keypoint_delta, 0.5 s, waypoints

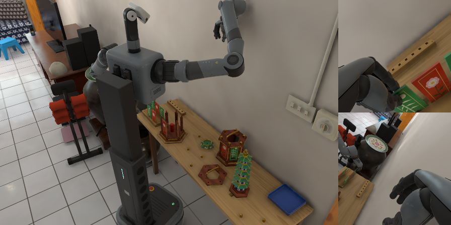R 271 595 1515, 1 100 0, -44 0 90, 38, tips 17 20 123, 26 74 125, 6 74 124, -13 40 67. L -186 1221 1842, 4 100 3, -85 4 -52, 0, tips 16 -38 123, 24 -54 125, 6 -54 124, -13 -40 62. Base. Camera 1345, -3 59 80, 100 4 0

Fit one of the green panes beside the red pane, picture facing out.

R500500500502500496498500504t500500500i500500500m500499500r500500500 L499471500t502484494i499510496m500506497r500499495 B500500500
